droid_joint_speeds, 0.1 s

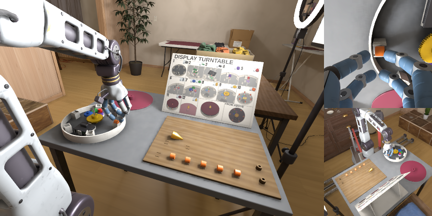R joints -23 -12 122 -2 62 -80, 625 133 825, 15 3 -99, -24 97 -1, 20, tips 19 -19 147, 18 17 146, -18 8 147, -18 -11 147. Torso joints 62. Base. Camera 246 -306 1168, 75 47 -48, 55 -83 5

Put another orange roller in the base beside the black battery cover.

[0.65, -0.21, -0.03, 0.08, 0.25, -0.74, 0.79, 0.000, 0.000, 0.000, 0.000, 0.000, 0.000, 0.000, 0.019, 0.000, 0.000, 0.000, 0.000, 0.000, 0.000, 0.000, 0.00]
